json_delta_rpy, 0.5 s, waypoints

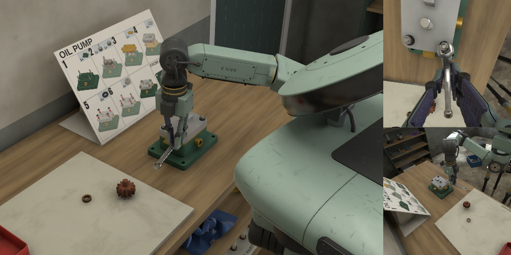R 618 -42 110, 0 0 -100, -92 -38 0, 14. Base. Camera -154 598 848, 61 -55 -57, -67 -75 1

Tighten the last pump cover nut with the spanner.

{"arm": {"position": {"x": -7.4, "y": 10.3, "z": 14.6}, "rotation": {"roll": -0.1, "pitch": 0.0, "yaw": 2.3}, "grip": 0.00}, "base": {"forward": -0.2, "left": 0.0, "turn_left": 0.0}}
